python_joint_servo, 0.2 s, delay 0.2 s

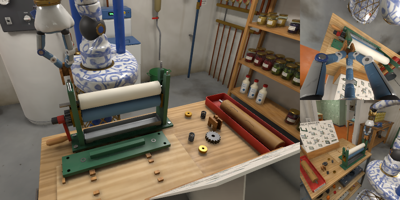R joints 60 7 40 106 0 70 -109, 412 -130 299, 0 8 -100, 2 100 8, 3, tips 0 -19 144, 5 0 146, -4 1 146. Torso joints 584. Base. Camera 987 -125 519, -77 34 -54, 39 92 2
arm.servo_j([1.049, 0.125, 0.701, 1.855, -0.006, 1.218, -1.902])
arm.gripper.move(0.003)
arm.move_thumb(0.000, -0.019, 0.144)
arm.move_index(0.005, 0.000, 0.146)
arm.move_middle(-0.004, 0.001, 0.146)
torso.move(0.584)
base.move(0.000, 0.000, 0.000)

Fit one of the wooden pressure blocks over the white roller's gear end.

arm.servo_j([1.019, 0.155, 0.700, 1.872, -0.038, 1.171, -1.824])
arm.gripper.move(0.046)
arm.move_thumb(0.000, 0.012, 0.123)
arm.move_index(-0.035, -0.020, 0.099)
arm.move_middle(0.036, -0.021, 0.099)
